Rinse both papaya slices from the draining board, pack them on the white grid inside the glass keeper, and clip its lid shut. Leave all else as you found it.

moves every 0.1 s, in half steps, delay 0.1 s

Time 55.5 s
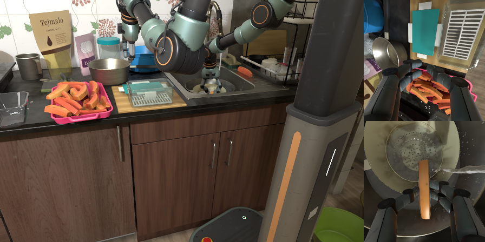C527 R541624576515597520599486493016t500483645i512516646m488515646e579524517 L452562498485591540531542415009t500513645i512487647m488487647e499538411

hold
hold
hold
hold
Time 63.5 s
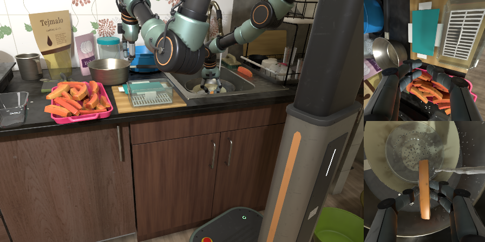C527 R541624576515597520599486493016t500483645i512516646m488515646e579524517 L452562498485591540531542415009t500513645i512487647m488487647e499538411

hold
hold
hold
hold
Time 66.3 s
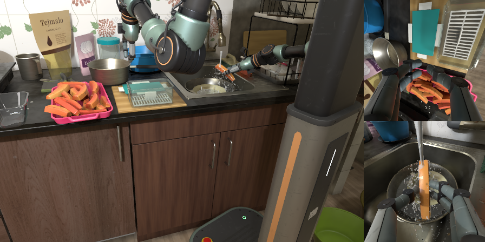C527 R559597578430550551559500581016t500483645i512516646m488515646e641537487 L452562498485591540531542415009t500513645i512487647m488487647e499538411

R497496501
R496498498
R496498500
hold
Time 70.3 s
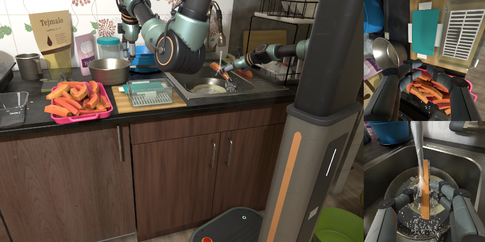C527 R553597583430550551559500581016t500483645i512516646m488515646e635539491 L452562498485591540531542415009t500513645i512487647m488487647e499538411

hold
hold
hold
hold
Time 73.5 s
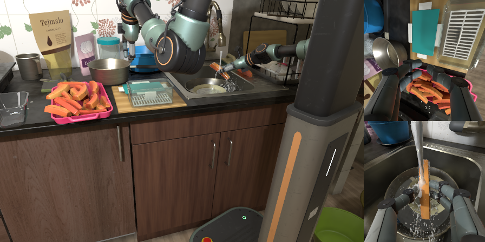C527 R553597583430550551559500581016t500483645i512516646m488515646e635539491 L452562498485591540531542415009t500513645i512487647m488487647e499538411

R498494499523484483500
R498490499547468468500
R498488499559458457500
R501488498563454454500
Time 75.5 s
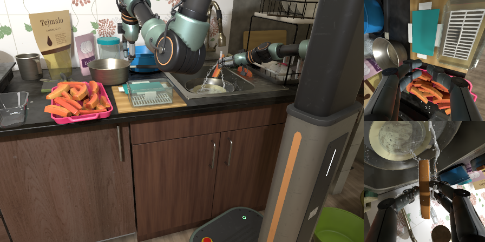C527 R551590582427541554434474430016t500483645i512516646m488515646e636538489 L452562498485591540531542415009t500513645i512487647m488487647e499538411

R502496496534484479500
hold
R501496498503498499500
hold
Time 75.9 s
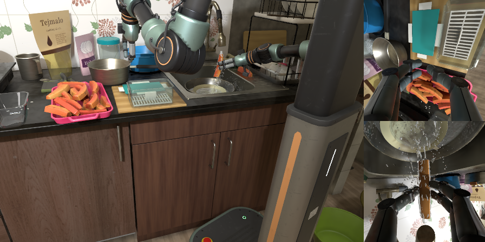C527 R551590582426539555439497420016t500483645i512516646m488515646e637538488 L452562498485591540531542415009t500513645i512487647m488487647e499538411

hold
R504498497
hold
hold
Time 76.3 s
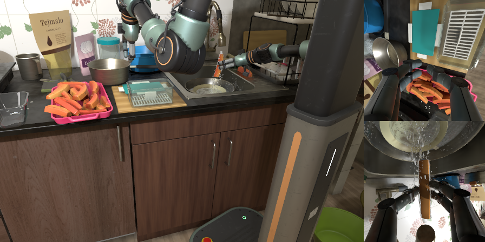C527 R552590582426539554440497420016t500483645i512516646m488515646e637538489 L452562498485591540531542415009t500513645i512487647m488487647e499538411

hold
R502498496
R504498497
R504496497
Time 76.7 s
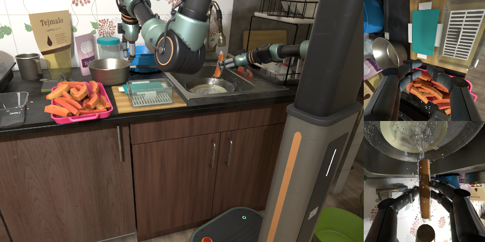C527 R552590582426539554440497420016t500483645i512516646m488515646e637538488 L452562498485591540531542415009t500513645i512487647m488487647e499538411

R504496497
hold
R504498497
hold
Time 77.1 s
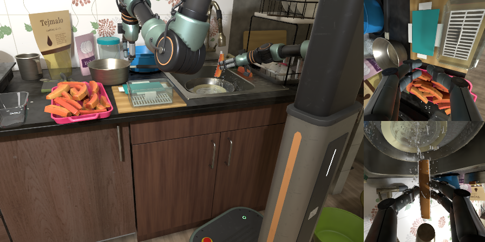C527 R552589582426539554440497420016t500483645i512516646m488515646e638538488 L452562498485591540531542415009t500513645i512487647m488487647e499538411

hold
R504496497
hold
hold
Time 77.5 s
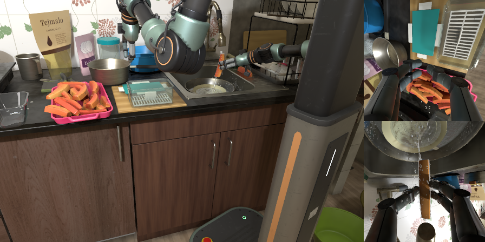C527 R553589581426539554440497420016t500483645i512516646m488515646e638538488 L452562498485591540531542415009t500513645i512487647m488487647e499538411

R502498496
hold
R504496497
hold
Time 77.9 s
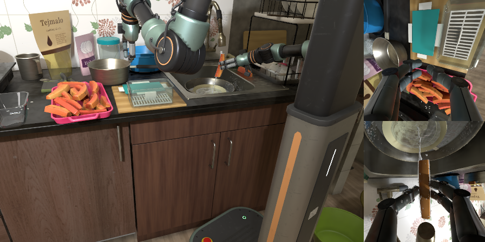C527 R553589581426539554440497420016t500483645i512516646m488515646e639538488 L452562498485591540531542415009t500513645i512487647m488487647e499538411

R504498497
hold
R504498497
hold
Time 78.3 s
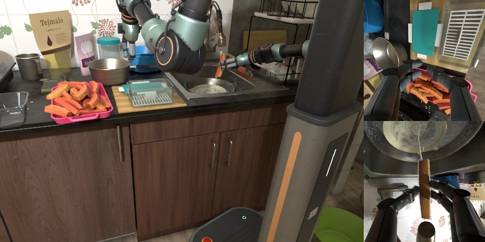C527 R553589581426539554440497420016t500483645i512516646m488515646e639538488 L452562498485591540531542415009t500513645i512487647m488487647e499538411

hold
R502496496
hold
hold
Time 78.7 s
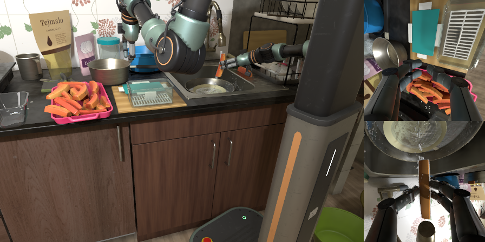C527 R554589581426539554440497420016t500483645i512516646m488515646e639538488 L452562498485591540531542415009t500513645i512487647m488487647e499538411

R503498499
hold
R504498497
hold
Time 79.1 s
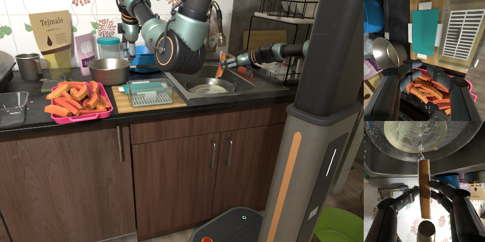C527 R554589581426539554440497420016t500483645i512516646m488515646e640538488 L452562498485591540531542415009t500513645i512487647m488487647e499538411

hold
hold
hold
hold
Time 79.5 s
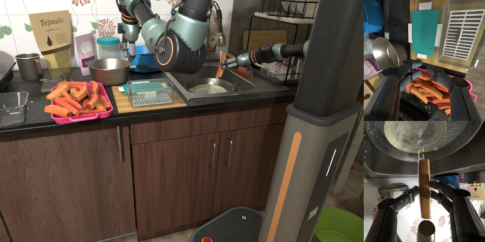C527 R554589581426539554440497420016t500483645i512516646m488515646e640538487 L452562498485591540531542415009t500513645i512487647m488487647e499538411

hold
hold
hold
R512496482483510507500
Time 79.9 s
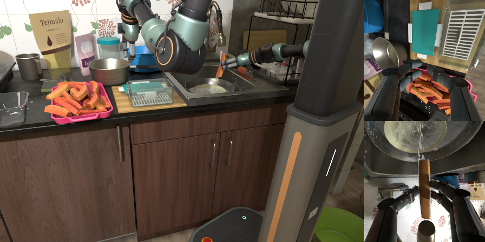C527 R554589581426539554440497420016t500483645i512516646m488515646e640538488 L452562498485591540531542415009t500513645i512487647m488487647e499538411

R521494466465518515500
R525492454453524520500
R525492454453526520500
R526494452450528521500
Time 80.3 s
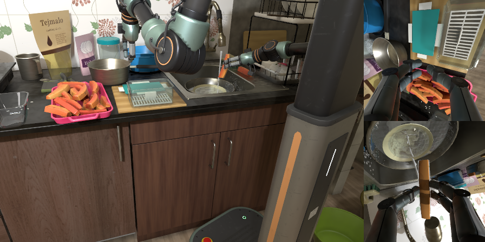C527 R558588574428545553432472432016t500483645i512516646m488515646e644536483 L452562498485591540531542415009t500513645i512487647m488487647e499538411

R525494457449530523500
R523492462447534524500
R522490467445536523500
R522486476444540524500
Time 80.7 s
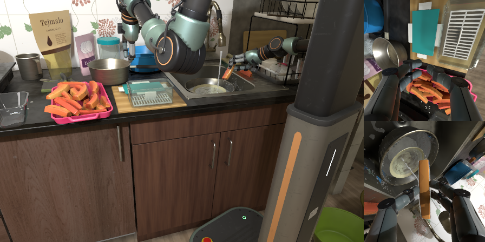C527 R563587566433554551427442464016t500483645i512516646m488515646e650533477 L452562498485591540531542415009t500513645i512487647m488487647e499538412

R521484486443546526500
R518482496442548528500
R515480501442552528500
R515478506442556528500
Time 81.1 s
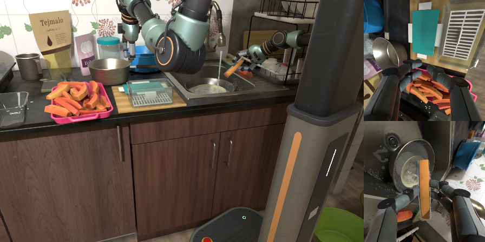C527 R567584563438562547436424516016t500483645i512516646m488515646e655531477 L452562498485591540531542415009t500513645i512487647m488487647e499538412

R517478507442560528500
R517476507441564530500
R518476509438570530500
R518474509439572529500
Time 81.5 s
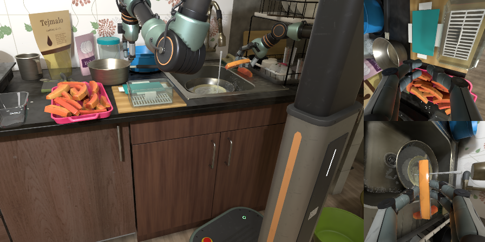C527 R571580565445570545470433568016t500483645i512516646m488515646e659529482 L452562498485591540531542415009t500513645i512487647m488487647e499538412

R518474509442576528500
R519476508445576527500
R518476509446580528500
R517476507449580527500
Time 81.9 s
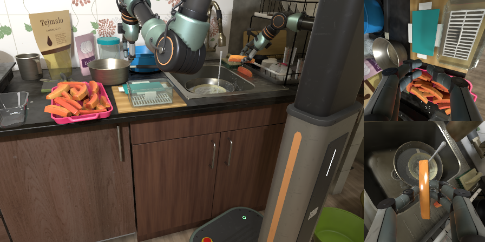C527 R575576567454578541525467591016t500483645i512516646m488515646e661527489 L452562498485591540531542415009t500513645i512487647m488487647e499538412

R515478506456572522500
R512480507465562518500
R508488502478540511500
R504494500
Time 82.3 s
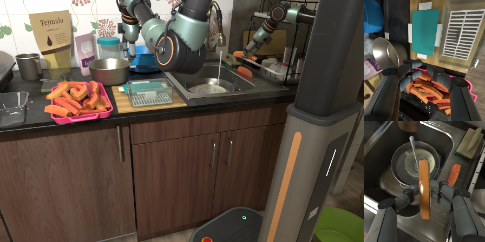C527 R578572569461584539569498573016t500483645i512516646m488515646e662526496 L452562498485591540531542415009t500513645i512487647m488487647e499538412

hold
R501498498
hold
hold
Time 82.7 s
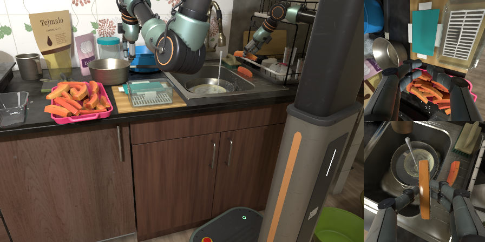C527 R578572569462584538571500571016t500483645i512516646m488515646e662526497 L452562498485591540531542415009t500513645i512487647m488487647e499538412

hold
B499501505
B496504514
B492507526
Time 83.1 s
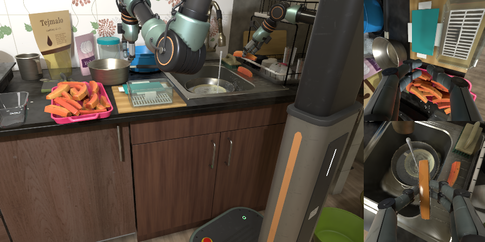C527 R577572569461584538570500571016t500483645i512516646m488515646e662526497 L451562497485591539532542415009t500513645i512487647m488487647e499538411

B489509537
B487512548
B484514557
B481517566
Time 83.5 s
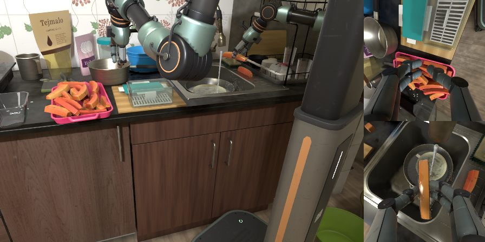C527 R561572561457584533561500579016t500483645i512516646m488515646e656525499 L445562475480591537542542420009t500513645i512487647m488487647e501538398

B479517571
B477519577
B476519582
B476519581
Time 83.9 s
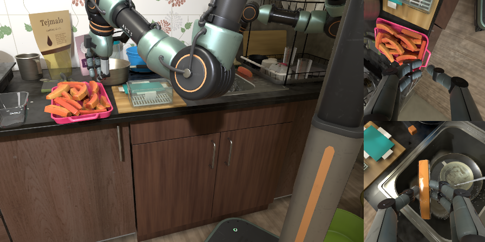C527 R534572543451584523543500590016t500483645i512516646m488515646e640525502 L439562434473591533558542430009t500513645i512487647m488487647e510538371

B476519581
B476520581
B478519578
B480517572
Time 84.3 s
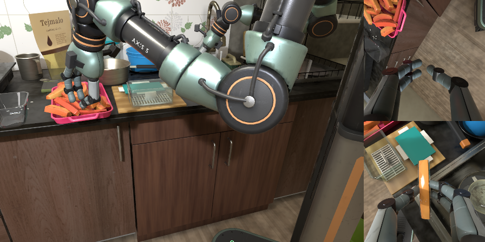C527 R510572516447584511521500598016t500483645i512516646m488515646e623526502 L443562388466591525572542446009t500513645i512487647m488487647e527538344

B481515566
B483514559
B486513550
B489510539
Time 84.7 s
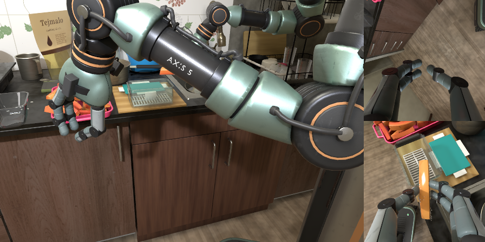C527 R496572492446584501503500600016t500483645i512516646m488515646e609526499 L454562354462591519581542460009t500513645i512487647m488487647e546538326

B492507528
B496504516
hold
hold
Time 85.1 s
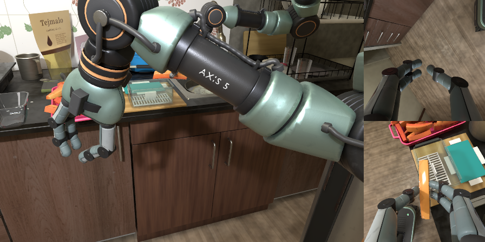C527 R492572482446584498496500600016t500483645i512516646m488515646e602526496 L460562341461590516584543466009t500513645i512487647m488487647e555538318

hold
hold
hold
hold
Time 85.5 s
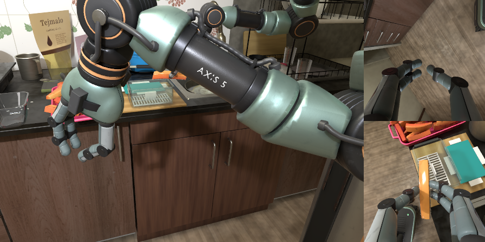C527 R492572483446584497496500600016t500483645i512516646m488515646e602526497 L459562342461591516584542466009t500513645i512487647m488487647e555538318

hold
hold
hold
hold
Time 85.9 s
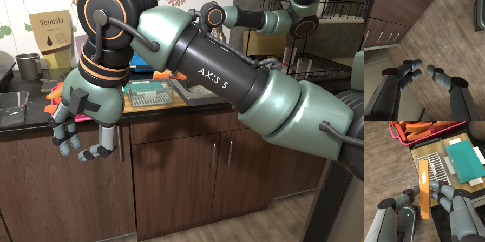C527 R492572483446584497496500600016t500483645i512516646m488515646e602526497 L459562342461591516584542466009t500513645i512487647m488487647e555538318

hold
hold
hold
hold
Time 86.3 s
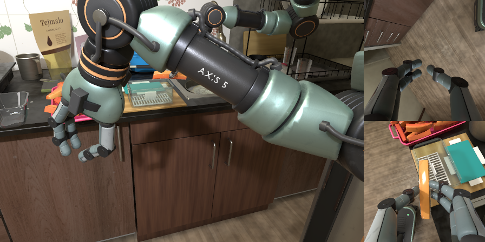C527 R492572483446584497496500600016t500483645i512516646m488515646e602526497 L459562342461591516584542466009t500513645i512487647m488487647e555538318

hold
hold
hold
hold
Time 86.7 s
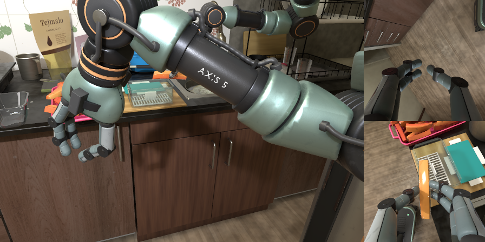C527 R492572483446584497496500600016t500483645i512516646m488515646e602526497 L459562342461591516584542466009t500513645i512487647m488487647e555538318

hold
hold
hold
hold
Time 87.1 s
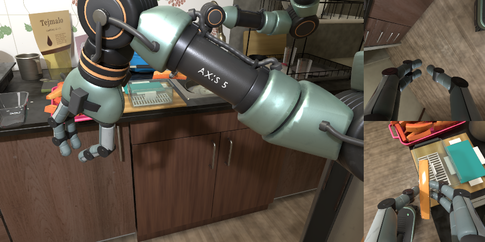C527 R492572483446584497496500600016t500483645i512516646m488515646e602526497 L459562342461591516584542466009t500513645i512487647m488487647e555538318

hold
hold
hold
hold
